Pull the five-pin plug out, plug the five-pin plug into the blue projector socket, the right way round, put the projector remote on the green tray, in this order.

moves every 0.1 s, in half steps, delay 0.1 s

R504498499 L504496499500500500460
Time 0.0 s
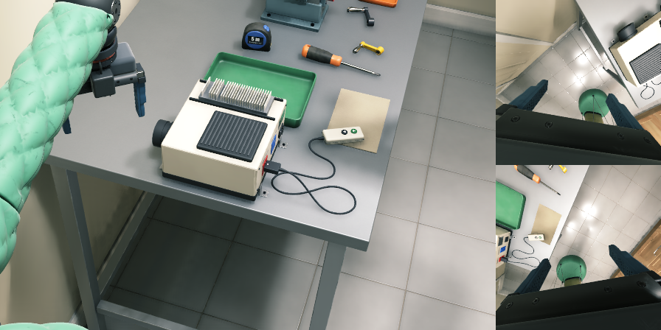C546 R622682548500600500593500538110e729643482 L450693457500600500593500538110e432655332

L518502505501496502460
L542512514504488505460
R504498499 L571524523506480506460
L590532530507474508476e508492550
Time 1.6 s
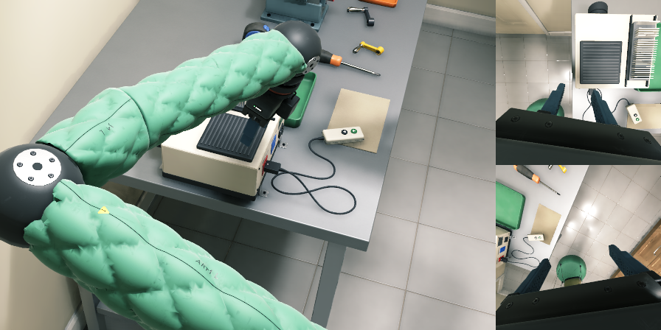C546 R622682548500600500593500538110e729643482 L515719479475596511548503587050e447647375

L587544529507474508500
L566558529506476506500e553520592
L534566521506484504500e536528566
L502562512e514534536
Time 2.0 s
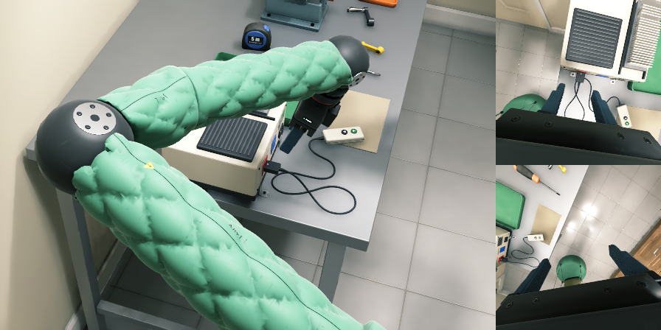C546 R622682548500600500593500538110e729643482 L532729486468594510532501595050e458647394

L486546502e498532513
L489522497
hold
hold
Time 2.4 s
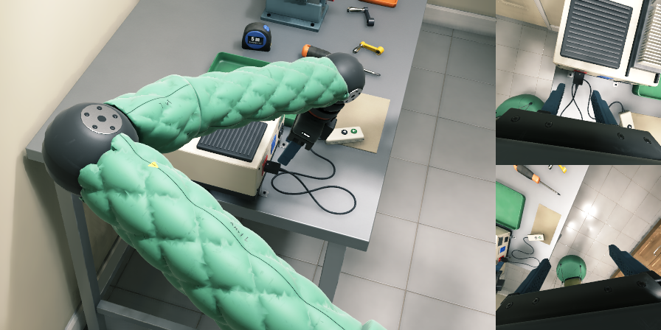C546 R622682548500600500593500538110e729643482 L530738487467594510531500595050e459651398

hold
L499498498
hold
hold
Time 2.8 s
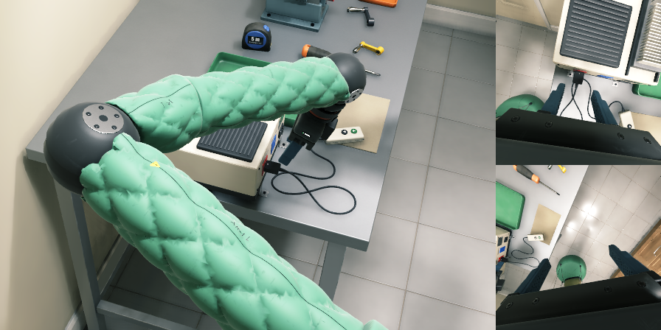C546 R622682548500600500593500538110e730643482 L531737487467594510531500595050e459651398

hold
L496494495
hold
L498496494
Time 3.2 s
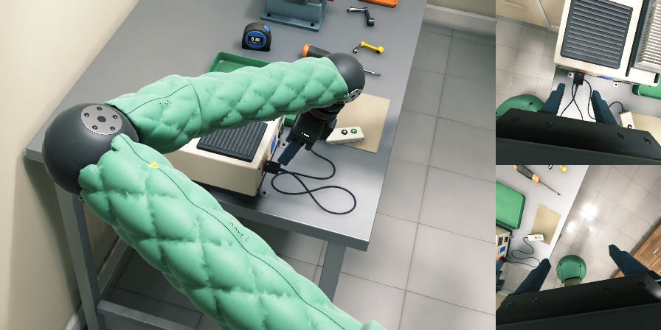C546 R622682548500600500593500538110e729643482 L530737487467594510531500595050e459651398

hold
hold
R499496496 L490518501
L482538502
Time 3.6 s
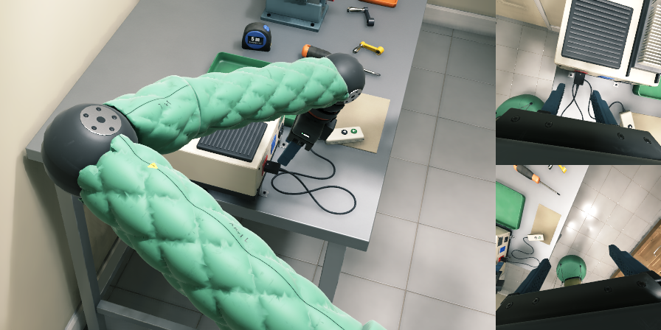C546 R622682548500600500593500538110e729643482 L530737487467594510531500595050e459651397

L476556504
L476558504e497538511
L480552504e499530511
L484536503
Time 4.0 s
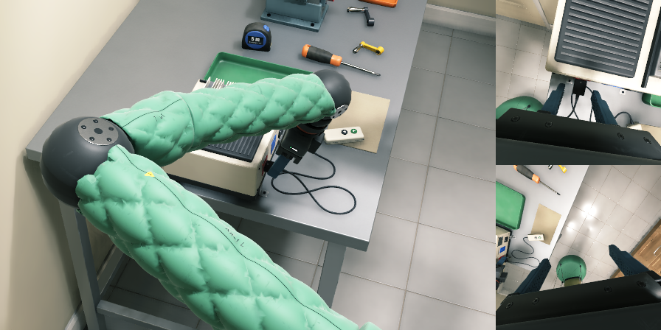C546 R622682548500600500593500538110e729643482 L525749488467594510531501595050e458657398

L492520501
L495510497
L497504497
hold
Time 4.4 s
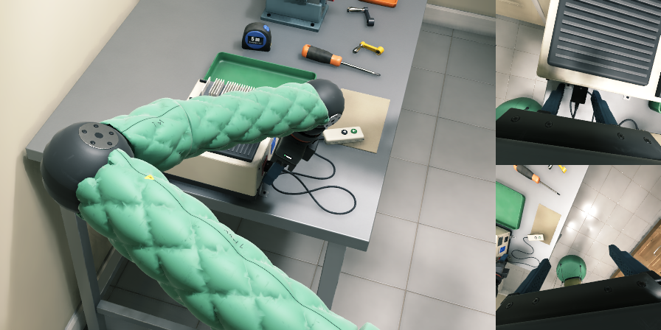C546 R622682548500600500593500538110e730643481 L524754488467594510531500595050e457660398

hold
L499498498
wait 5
L501498497
hold
hold
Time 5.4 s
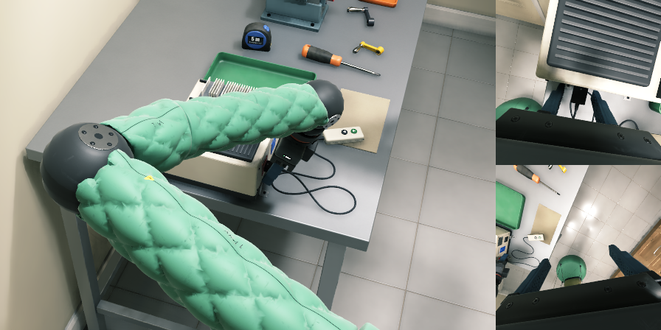C546 R622682548500600500593500538110e729643482 L524754489467594510531500595050e457660398

L499496498
hold
L499496498502500499460
L499498498502500499460
L499498496500500500460
L499498496500500500460
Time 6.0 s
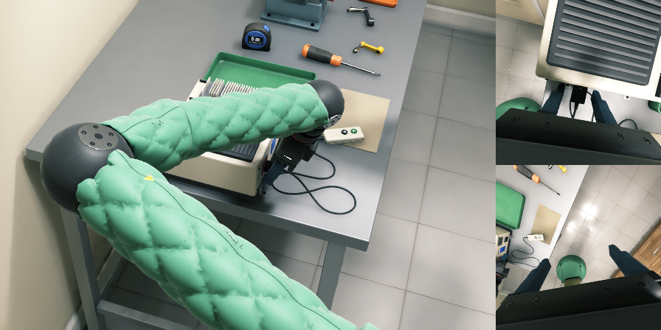C546 R622682548500600500593500538110e729643482 L524754489467594511531500595047e457660398

L499496498500500500475
hold
L503496497
L507496496
L515496493
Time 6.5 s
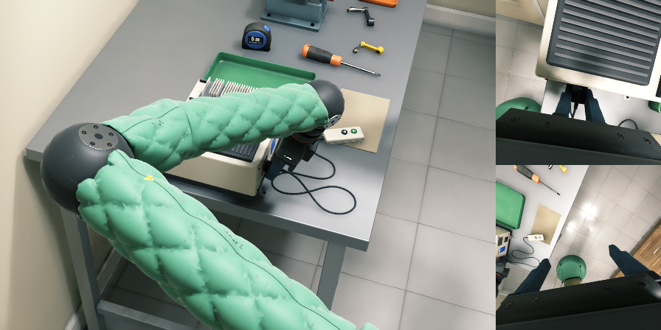C546 R622682548500600500593500538110e729643482 L524754489467594511531500595023e457660398

L524496488
L534496487
L540496487
R499496496 L535498505e523506532
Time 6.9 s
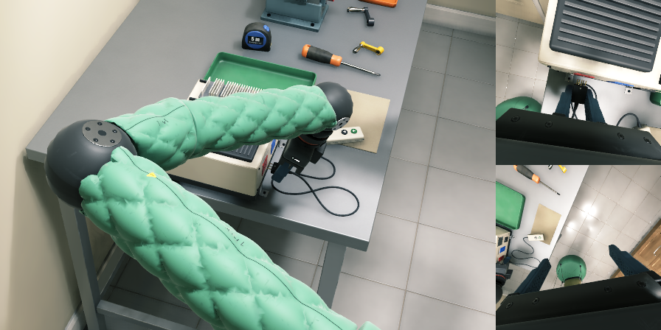C546 R622682548500600500593500538110e730643481 L529754487467594511531500595023e458660400

L529500531e533508544
R496498499 L522498550e539510550
L518498557e539512548
L511496553
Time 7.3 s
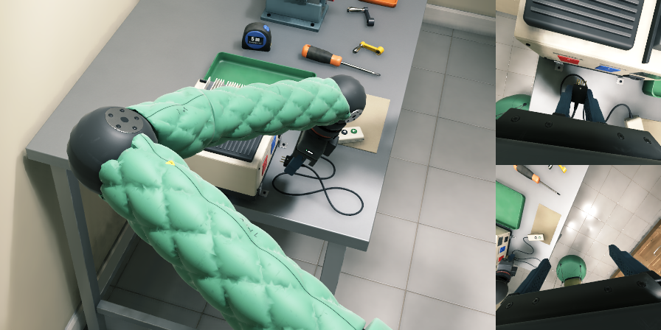C546 R622682548500600500593500538110e729643482 L535754494467594510531500595023e464660406

L496496539
L485496524
R498494492 L481496512
R496496495 L483498506
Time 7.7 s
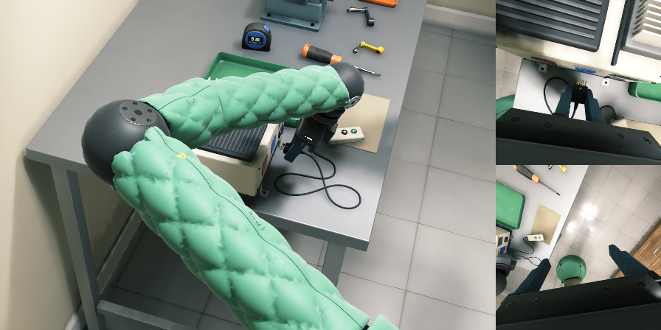C546 R622682548500600500593500538110e729643482 L534754502467594510531500595023e468661411

L489498499
L493498498
hold
hold
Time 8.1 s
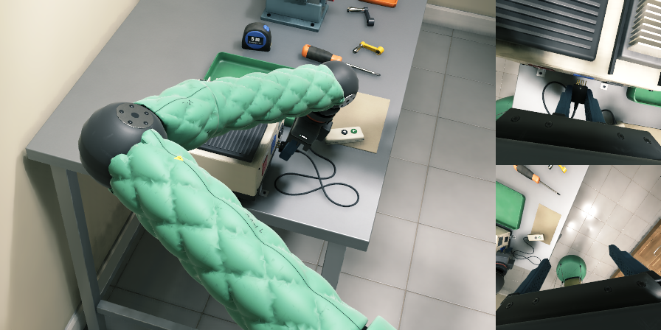C546 R622682548500600500593500538110e729643482 L532754503467594511531500595023e467661410

hold
R499496496 L497496499
L496498499
L493498498
L493498498
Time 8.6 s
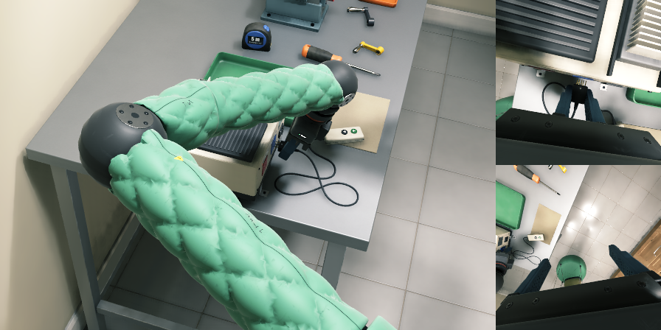C546 R622682548500600500593500538110e729643482 L531754503467594511531500595023e467661410

L494496500
L492498501
L488498502
L486498502
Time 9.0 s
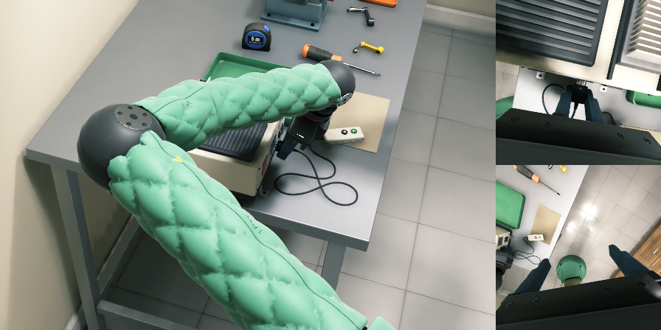C546 R622682548500600500593500538110e729643482 L530754503467594510531500595023e466662409

L484498503
L482498504
L482498504
L482498504
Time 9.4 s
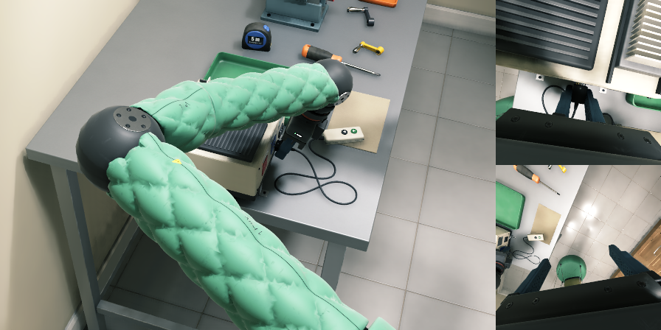C546 R622682548500600500593500538110e729643482 L530754504468594510531500595023e466662409

R499496496
hold
L494498500
L497498499
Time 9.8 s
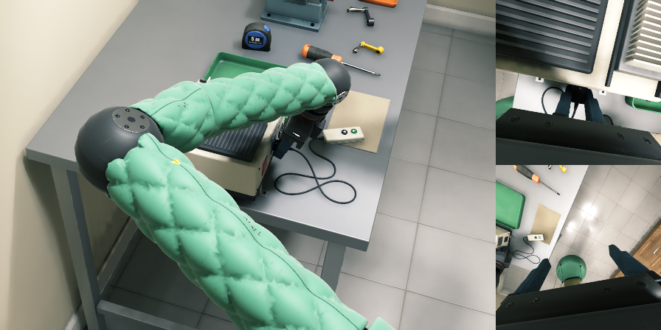C546 R622682548500600500593500538110e729643482 L529754504468594510531500595023e465662409

L499498498
R499496496 L501498497
hold
R499496496
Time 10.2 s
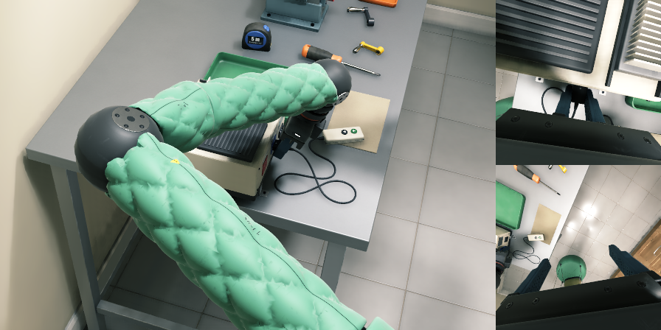C546 R622682548500600500593500538110e729643482 L529754504467594511531500595023e466662409

L501496496e507506510
Le507502508
hold
hold
L501496497500500500537
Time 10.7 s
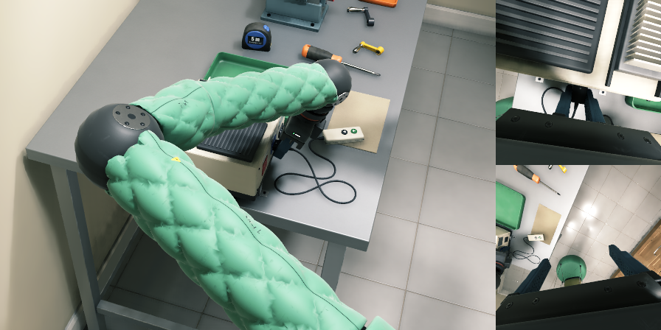C546 R622682548500600500593500538110e729644482 L529754504467594511531500595023e466661409

R499496496
hold
hold
L499498496
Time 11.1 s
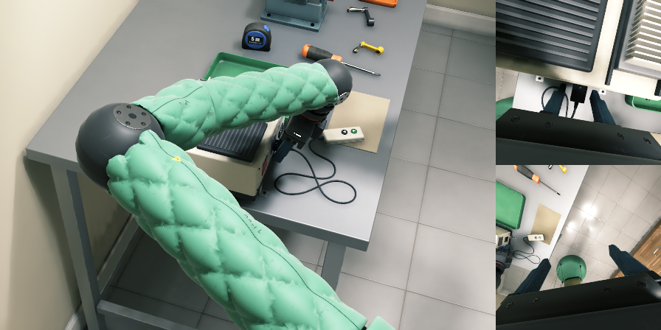C546 R622682548500600500593500538110e729644482 L529754504467594511531500595056e466661409

R499496496
R499496496 L499494496
L503474497
L510450497
L516430499499498498500
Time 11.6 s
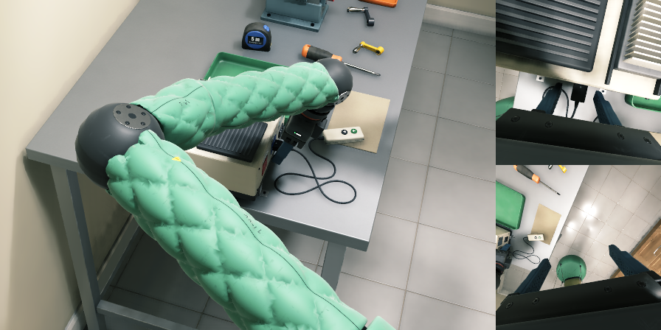C546 R622682548500600500593500538110e729644482 L529752504467594511531500595060e466660409

L527422504501496496500e519474513
L538442513499486490500e527486525
L547466523499478484500
L554486531500472479500
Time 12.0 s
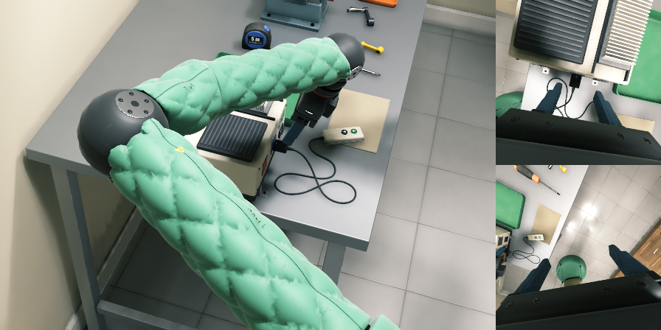C546 R622682548500600500593500538110e730643482 L535739505470595509527499596060e468654409

L558490536500472479500
L560492537500472479500e541528548
L560490537500472479500
L560490535500472479500
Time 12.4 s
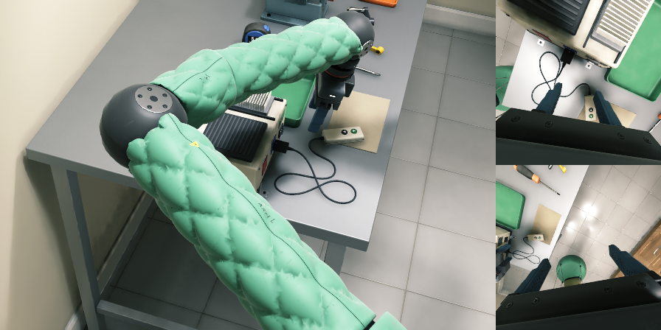C546 R622682548500600500593500538110e729643482 L547737512482598503507498600060e474658416

L559496533500472479500
R497496497 L557510534500476481500e541538543
L553524533500482485500
L540538525501490491500
